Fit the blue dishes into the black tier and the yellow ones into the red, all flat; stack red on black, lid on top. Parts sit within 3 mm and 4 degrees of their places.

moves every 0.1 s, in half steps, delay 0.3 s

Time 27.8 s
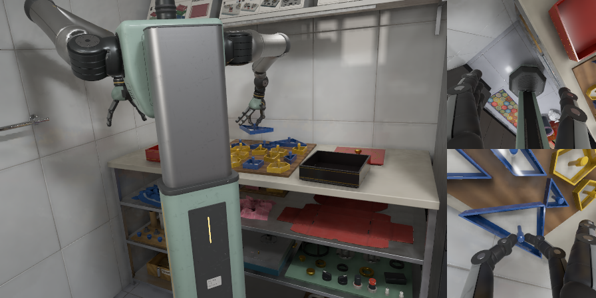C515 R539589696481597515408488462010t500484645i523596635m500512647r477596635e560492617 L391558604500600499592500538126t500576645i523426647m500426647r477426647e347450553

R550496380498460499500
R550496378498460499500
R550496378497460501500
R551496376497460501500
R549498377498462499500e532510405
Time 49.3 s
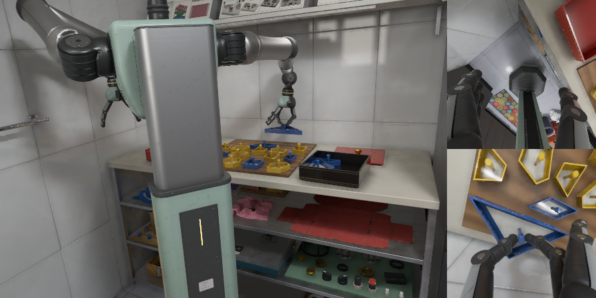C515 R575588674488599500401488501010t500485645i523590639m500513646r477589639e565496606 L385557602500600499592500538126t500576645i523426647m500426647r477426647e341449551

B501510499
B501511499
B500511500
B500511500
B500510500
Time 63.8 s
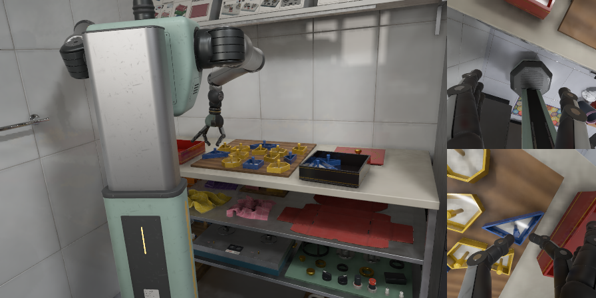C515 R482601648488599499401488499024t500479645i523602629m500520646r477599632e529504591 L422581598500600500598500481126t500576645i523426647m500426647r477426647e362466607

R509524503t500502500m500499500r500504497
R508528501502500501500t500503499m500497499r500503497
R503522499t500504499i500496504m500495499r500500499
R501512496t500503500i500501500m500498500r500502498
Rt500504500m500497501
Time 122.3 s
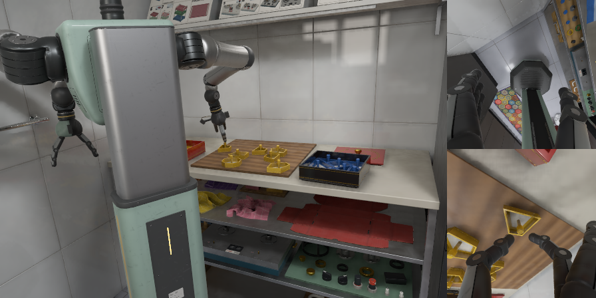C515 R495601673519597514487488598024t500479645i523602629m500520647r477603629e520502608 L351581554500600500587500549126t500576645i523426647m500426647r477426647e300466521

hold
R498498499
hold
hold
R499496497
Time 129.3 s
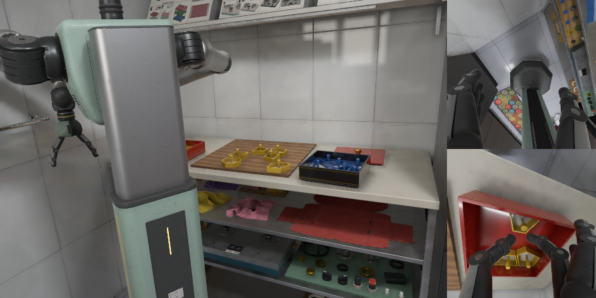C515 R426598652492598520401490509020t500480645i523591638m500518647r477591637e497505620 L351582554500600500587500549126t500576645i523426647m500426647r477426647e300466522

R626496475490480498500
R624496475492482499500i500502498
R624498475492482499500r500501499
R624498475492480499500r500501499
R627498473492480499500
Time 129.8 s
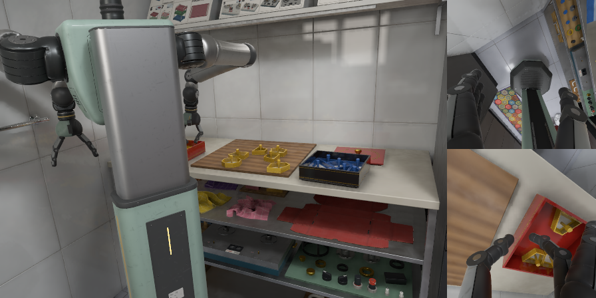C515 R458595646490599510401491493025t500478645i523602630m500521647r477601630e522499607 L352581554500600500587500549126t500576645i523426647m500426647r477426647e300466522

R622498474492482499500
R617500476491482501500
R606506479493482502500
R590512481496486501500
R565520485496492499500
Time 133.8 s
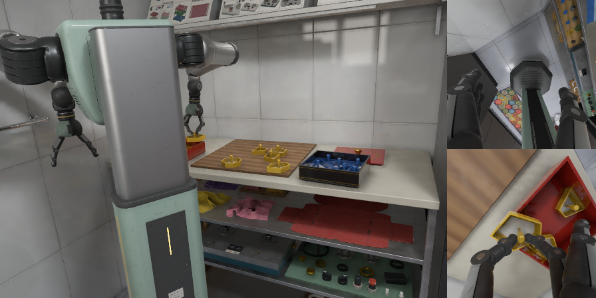C515 R454590673489599496406489467010t500485645i523592638m500512647r477591639e505497618 L351582554500600500587500549126t500576645i523426647m500426647r477426647e300466522

hold
hold
R499500496502502501500
R498508495
R499518496502502501500
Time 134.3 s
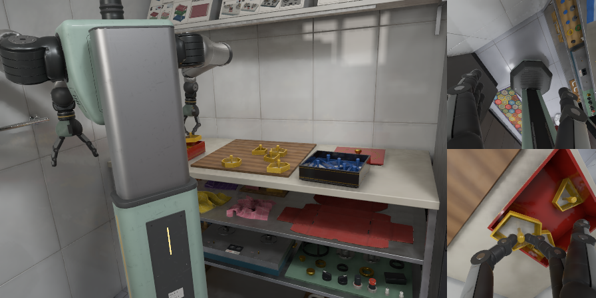C515 R451591675489599496406489467010t500485645i523592638m500512647r477591639e498497620 L352581554500600500587500549126t500576645i523426647m500426647r477426647e300466522

R501526496
R506534496
R506536494
R505536493
R501532498
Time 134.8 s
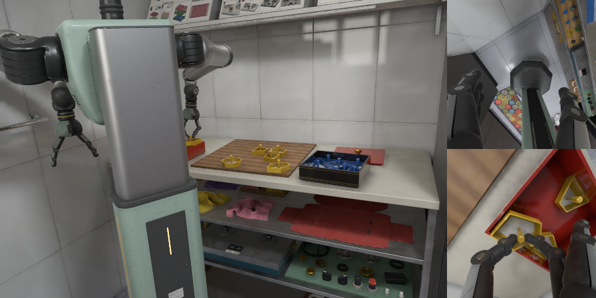C515 R451596675489599498406489469010t500485645i523592638m500512647r477591639e499499620 L351581554500600500587500549126t500576645i523426647m500426647r477426647e300466522

R502528501
R503520503
R504510501
hold
hold
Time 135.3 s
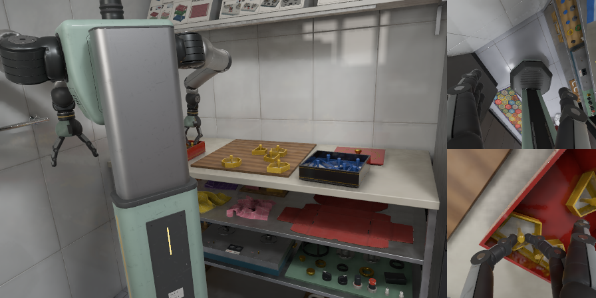C515 R452606676489599497406489469010t500485645i523592638m500512647r477591639e496504620 L351581554500600500587500549126t500576645i523426647m500426647r477426647e300466522

hold
R499498497
R499500497t500503499i500502498m500495498
Rt500501500i500501499m500498500
Rt500499500i500501500m500501500
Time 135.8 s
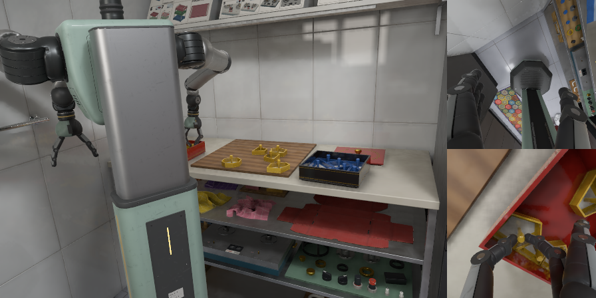C515 R452607676489599498406489469010t500485645i523592638m500512647r477591639e496504620 L351581554500600500587500549126t500576645i523426647m500426647r477426647e300466522

hold
R501490498t500499500m500501500
R501470498t500499500i500501500m500501500
R506450496t500497500i500499501m500503500
R533444484500496500500t500494500i500503498m500507500r500504497
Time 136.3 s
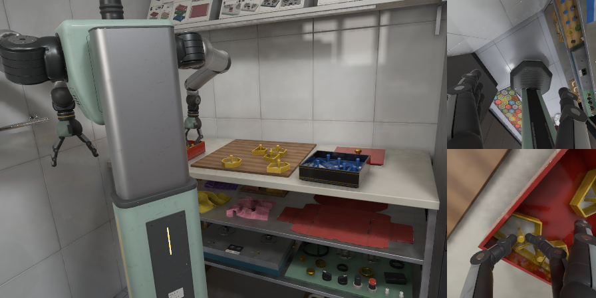C515 R452607676489599498406489469012t500483645i523591639m500514647r477591639e496504620 L351581554500600500587500549126t500576645i523426647m500426647r477426647e300466522

R569452474500494500500t500496500i500506495r500508494
R600470464500492500500i500509493m500504500r500509493
R620486456498490499500i500508494r500507494
R627496454498490499500i500507494r500505496
R627498454500492500500m500500499r500503497
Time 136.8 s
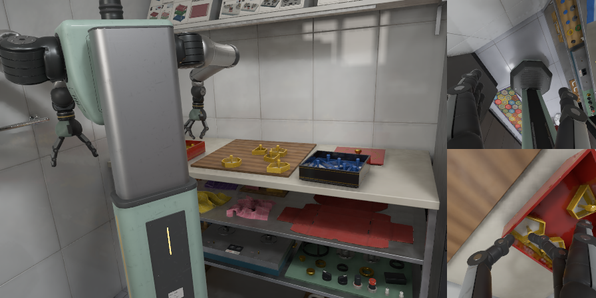C515 R463596673489599498407489466023t500479645i523594636m500520647r477596635e506499617 L351582554500600500587500549126t500576645i523426647m500426647r477426647e300466522

R628498453500492500500r500502498
R627496454498490499500
R629496455498490499500
R630498453500490500500r500503498
R628498453500490500500
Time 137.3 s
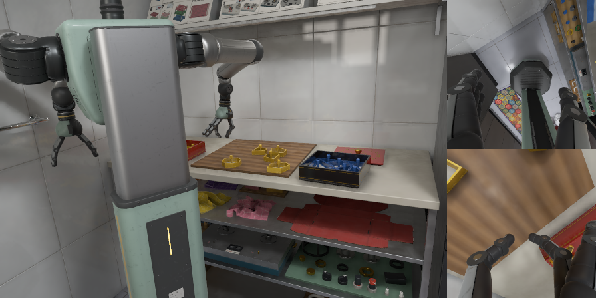C515 R501595660489599496411488456024t500479645i523602630m500520646r477599632e532496599 L351581553500600500587500549126t500576645i523426647m500426647r477426647e300466521

R630496453498490499500r500503497
R624496456499490497500
R622500457499492497500
R612504460500492500500
R596510463500492500500e505508493
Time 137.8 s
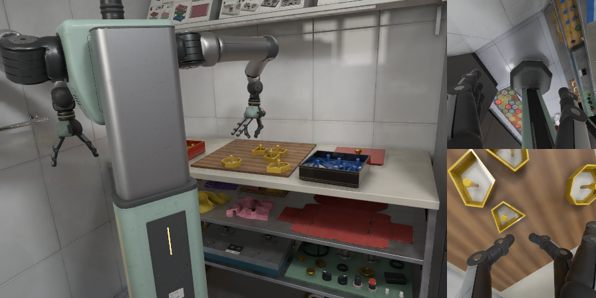C515 R537595648489599494415488448024t500479645i523602630m500520646r477602630e543494585 L352581553500600500587500549126t500576645i523426647m500426647r477426647e300466521

R567520473
R537526486
R519518490
hold
R499498497
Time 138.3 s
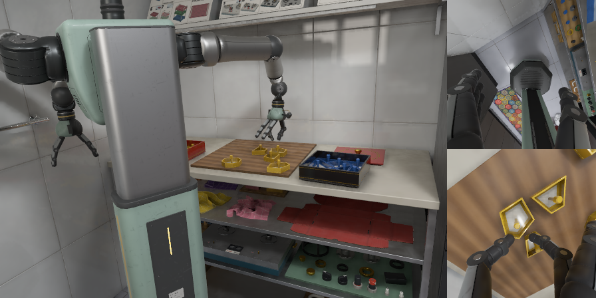C515 R558599641489599493418487444024t500479645i523602630m500520646r477602629e545495582 L352581553500600500587500549126t500576645i523426647m500426647r477426647e300466521

hold
R499500497
R497514497
R493526495500498500500t500502499m500499500
R496528494t500503499m500498499
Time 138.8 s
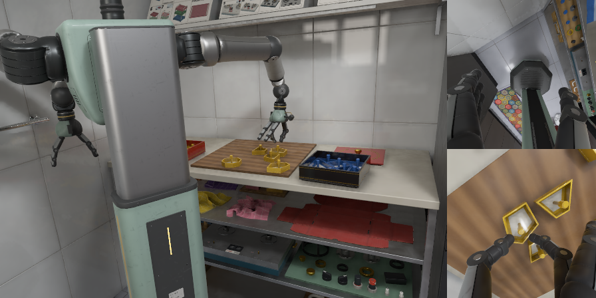C515 R560601640490599493418488444024t500479645i523602630m500520646r477602629e544495583 L351581553500600500587500549126t500576645i523426647m500426647r477426647e300466521

R499524496t500504499i500498502m500495499r500496504
R499512497t500503500i500501499m500498500r500501500
Rt500504501m500497501
Rt500504501i500501499m500497501
Rt500504500m500496500r500501499
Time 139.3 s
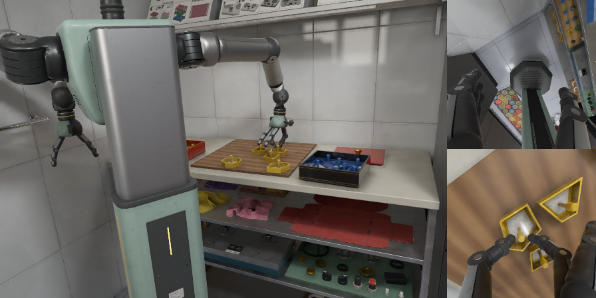C515 R559608640490599493418487444017t500482644i523602630m500517646r477601630e543496585 L351581554500600500587500549126t500576645i523426647m500426647r477426647e300466521

Rt500500499m500495500
Rt500499500m500495500
Rt500504499i500501499m500497499r500501499
R499494497t500506499i500498502m500496498r500498501
R499476497i500497503r500497503
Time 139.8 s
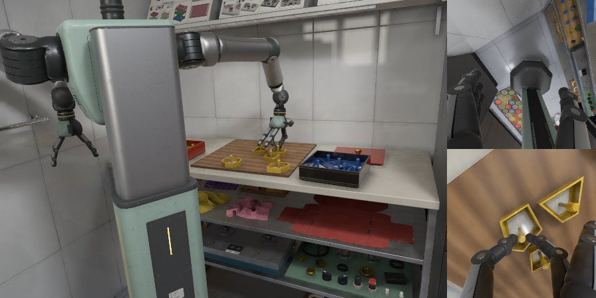C515 R559608640490599493418488444012t500484645i523601630m500514647r477601630e543496585 L351581554500600500587500549126t500576645i523426647m500426647r477426647e300466521

R499452497i500497503r500497502
R499430497i500497502m500495498r500499501
R491422497i500497502m500494498r500498501
R455434501r500496503
R415456505i500501499r500497502
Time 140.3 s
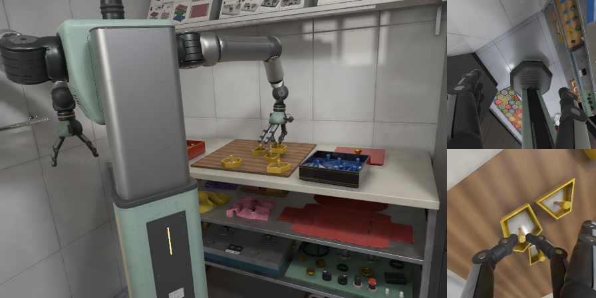C515 R559601640490599493418488444010t500486645i523598633m500514647r477597634e544495583 L352581554500600500587500549126t500576645i523426647m500426647r477426647e300466521

R389478507r500496503
R378492507
R374496508
R372496507
R374498508
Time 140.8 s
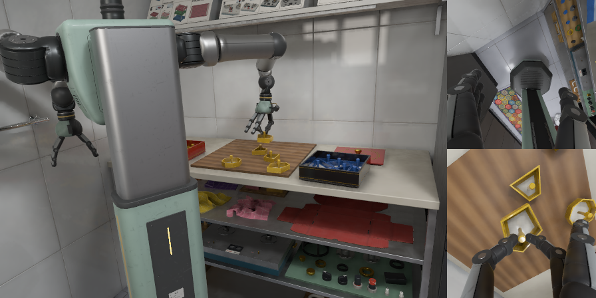C515 R540589641490599493418488443010t500486645i523591639m500514647r477592637e547493577 L351581554500600500587500549126t500576645i523426647m500426647r477426647e300466521

R374498508
R372498507
R372498507
R372498507
R374498508e447504564
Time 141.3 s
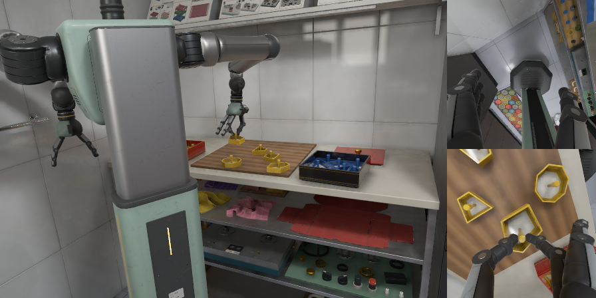C515 R506589644491599493418488443010t500486645i523591639m500514647r477591639e543494585 L351581554500600500587500549126t500576645i523426647m500426647r477426647e300466522

R374496508e438500565
R371496509e429500568
R376498506
R381498506
R390500505
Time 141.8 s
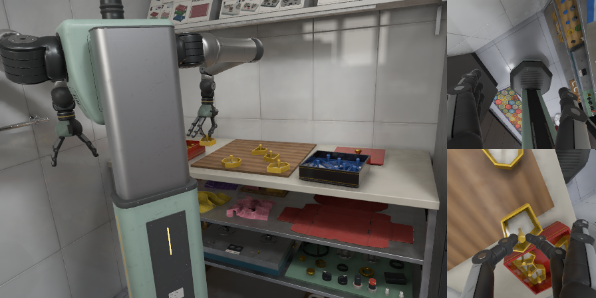C515 R467589647491599493418488443010t500486645i523591639m500514647r477591639e525495605 L351582554500600500587500549126t500576645i523426647m500426647r477426647e300466522

R403502503
R425504503
R451508501
R479506499
R494500498
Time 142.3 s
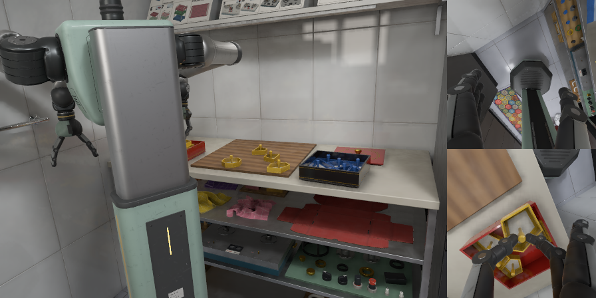C515 R441590648491599493418488443010t500486645i523591639m500514647r477591639e508497616 L351581554500600500587500549126t500576645i523426647m500426647r477426647e300466522

hold
hold
R500502500499498497500
R501508504
R499518502499498497500
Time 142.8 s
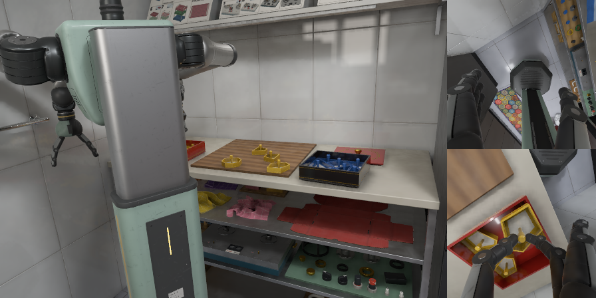C515 R437591649491599493418488443010t500486645i523591639m500514647r477591639e503498618 L352581553500600500587500549126t500576645i523426647m500426647r477426647e300466522

R501526498
R504534495
R506538494
R504536495
R502532494
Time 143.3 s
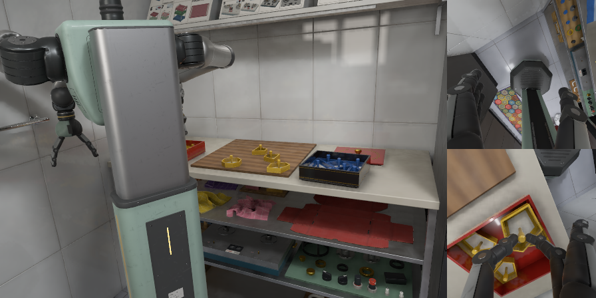C515 R437596650493599492419489442010t500486645i523591639m500514647r477591639e500499619 L351582554500600500587500549126t500576645i523426647m500426647r477426647e300466522

R498528493
R497522490
R496510492
hold
hold
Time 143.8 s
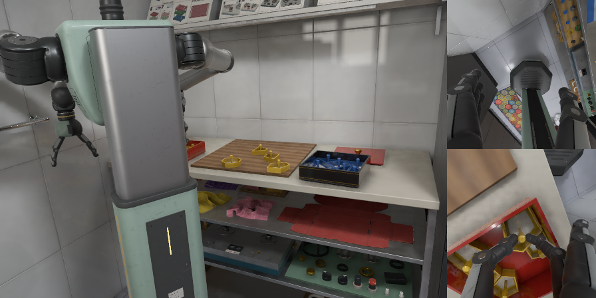C515 R437606649493599492419489442010t500486645i523591639m500514647r477591639e499504619 L351581554500600500587500549126t500576645i523426647m500426647r477426647e300466522

hold
R501498498500498500500
Rt500503499i500503498m500495498
R499500496t500501500i500501499m500498500
Rt500499500i500501500m500501500
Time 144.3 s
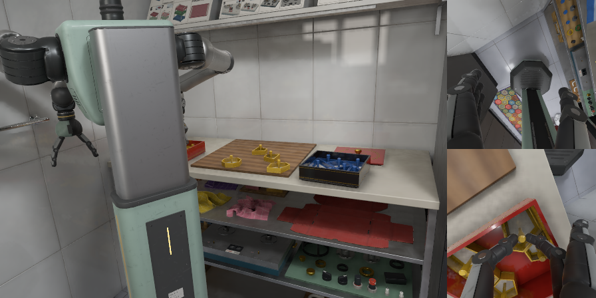C515 R437607648493599492419489442010t500486645i523591639m500514647r477591639e499505619 L351581554500600500587500549126t500576645i523426647m500426647r477426647e300466522

R499496497
R499490497t500499500i500499501m500501500
R501472498t500499500i500499501m500501500e499486502
R506454496t500497500m500503500e509478499
R528448487500502500500t500493500i500504497m500506500r500504497e531474490
